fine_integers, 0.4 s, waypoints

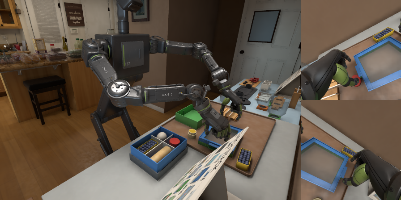R 646 -17 92, -2 17 -99, 99 10 0, 42, tips 15 7 125, 15 86 125, 6 43 74, -10 41 66, -21 39 60. L 622 210 89, 2 -17 -99, -100 -10 0, 42, tips 15 -7 124, 15 -86 125, 6 -43 74, -10 -41 66, -22 -39 59. Base. Camera 841 -636 512, -63 67 -40, 73 69 0
64619,-1728,9162,-20131,-22364,-1750,4240,1490,717,12475,1534,8565,12520,603,4349,7445,-1024,4052,6632,-2145,3909,5997,62238,21008,8876,22394,-20274,1927,4219,1490,-748,12431,1508,-8622,12523,581,-4312,7406,-990,-4060,6604,-2172,-3901,5935,0,0,0

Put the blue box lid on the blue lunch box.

64602,-1771,3860,-20136,-22366,-1743,4253,1493,707,12473,1537,8582,12520,604,4356,7472,-1027,4055,6640,-2109,3983,5954,62345,20451,3923,22397,-20280,1912,4254,1482,-696,12421,1505,-8601,12523,580,-4311,7396,-991,-4061,6618,-2155,-3902,5939,-6,-8,5
